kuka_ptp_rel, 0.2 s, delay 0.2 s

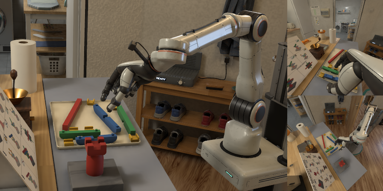R joints -19 6 95 -75 88 113, 667 12 190, 55 -5 -84, -10 -99 -1, 44, tips 21 22 177, 21 111 178, 9 62 105, -14 57 94, -30 56 85. Torso joints 405. Base. Camera 1127 1222 709, -41 -84 -35, -91 41 7

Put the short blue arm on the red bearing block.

PTP_REL {A1 1.49, A2 -0.66, A3 6.08, A4 0.30, A5 -5.55, A6 5.49}
